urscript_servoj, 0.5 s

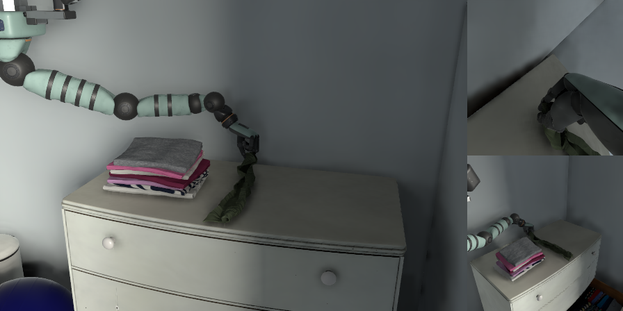R joints -24 63 37 33 -55 -21, 759 229 899, 11 -14 -98, 99 12 9, 0, tips 15 36 123, 21 52 125, 5 44 69, -11 41 61, -27 38 55. Torso joints 332. Base. Camera 1130 -1313 1447, -26 91 -32, 96 27 1
servoj([-0.4164, 1.0959, 0.6462, 0.5809, -0.9653, -0.3601])
rq_move(255)
set_thumb([0.015, 0.036, 0.123])
set_index([0.021, 0.052, 0.125])
set_middle([0.005, 0.044, 0.069])
set_ring([-0.011, 0.041, 0.061])
set_little([-0.027, 0.038, 0.055])
set_torso([0.332])
set_base([0.000, 0.000, 0.0000])

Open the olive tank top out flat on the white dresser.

servoj([-0.3977, 1.1108, 0.5539, 0.3777, -0.9417, -0.1330])
rq_move(199)
set_thumb([0.015, 0.018, 0.125])
set_index([0.023, 0.074, 0.126])
set_middle([0.005, 0.044, 0.073])
set_ring([-0.011, 0.040, 0.065])
set_little([-0.027, 0.038, 0.059])
set_base([0.000, 0.000, 0.0001])
